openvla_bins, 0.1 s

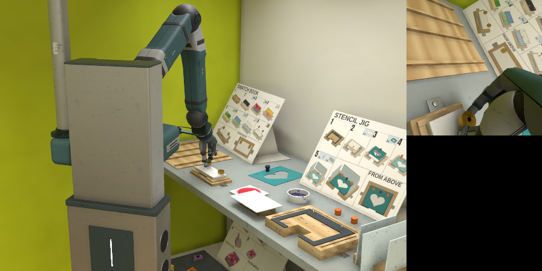R 19 104 1987, 0 96 28, 49 -24 84, 10, tips 14 28 124, 16 62 125, 6 45 70. Base. Camera 683, 0 -96 -27

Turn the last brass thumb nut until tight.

128 128 128 128 128 128 42 128 127 128 128 129 128 128 128 128 128 128 128
